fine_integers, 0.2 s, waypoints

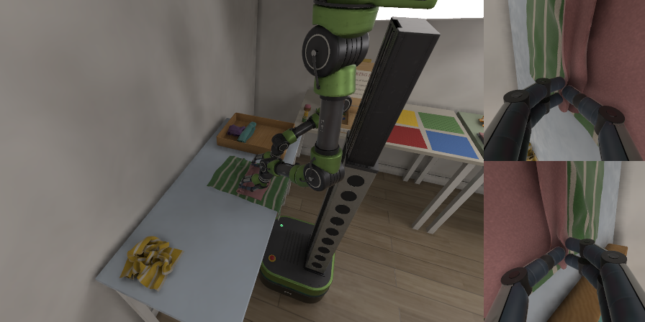R 369 -102 833, 78 0 -62, 62 -1 78, 0, tips 0 -8 146, 12 10 148, -12 7 148. L 374 91 833, 79 0 -61, -61 0 -79, 0, tips 0 6 146, 12 -8 148, -12 -8 148. Base. Camera 74 888 1760, 27 -70 -66, -93 -36 0
36886,-10229,83262,16877,16775,8168,0,0,-771,14559,1152,966,14805,-1151,713,14768,37418,9083,83298,-16749,16799,-8183,0,0,585,14627,1151,-765,14758,-1152,-796,14788,0,0,0

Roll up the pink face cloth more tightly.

36823,-10195,83258,16913,16841,8082,0,0,1056,13653,1152,-604,14104,-1151,-851,14001,37251,9158,83295,-16834,16864,-8159,0,0,-1381,13611,1151,784,14071,-1151,899,14090,5,35,-1
